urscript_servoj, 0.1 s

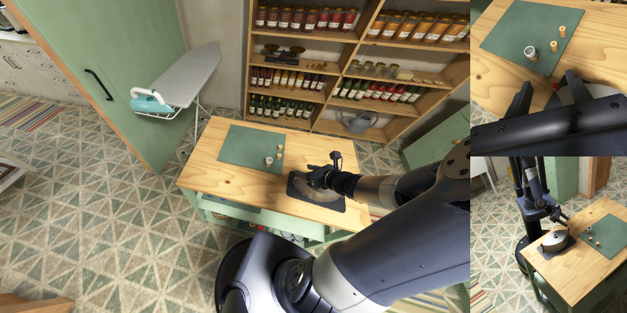R joints 6 26 122 86 40 46, 443 106 957, 44 61 -66, 81 -58 0, 55. Torso joints 508. Base. Camera 4 190 1524, 51 29 -81, 49 -87 0
servoj([0.1018, 0.4464, 2.1243, 1.5033, 0.7055, 0.8017])
rq_move(127)
set_torso([0.508])
set_base([0.000, 0.000, 0.0000])

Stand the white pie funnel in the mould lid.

servoj([-0.0565, 0.4888, 2.1395, 1.7157, 0.6259, 0.7040])
